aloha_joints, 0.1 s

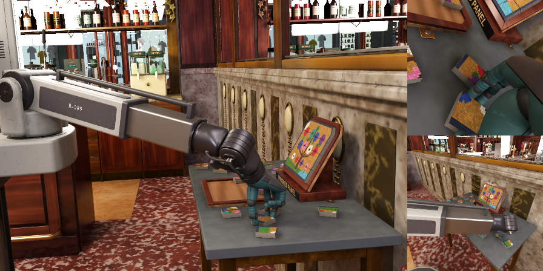R joints 36 77 158 38 -69 -83, 635 -288 20, 0 0 -100, 81 58 0, 43, tips 15 16 122, 24 75 123, 6 75 123, -8 31 78, -18 32 70. Torso joints 597. Base. Camera 319 -1303 410, 16 97 -16, 98 -17 -4
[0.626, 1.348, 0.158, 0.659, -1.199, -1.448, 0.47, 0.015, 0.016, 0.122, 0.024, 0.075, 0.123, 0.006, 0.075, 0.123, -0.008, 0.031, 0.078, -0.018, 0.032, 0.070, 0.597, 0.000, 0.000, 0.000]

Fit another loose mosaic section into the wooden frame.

[0.626, 1.348, 0.158, 0.660, -1.198, -1.448, 0.29, 0.016, 0.033, 0.118, 0.023, 0.067, 0.122, 0.006, 0.066, 0.120, -0.008, 0.030, 0.073, -0.016, 0.031, 0.065, 0.597, 0.000, 0.000, 0.000]
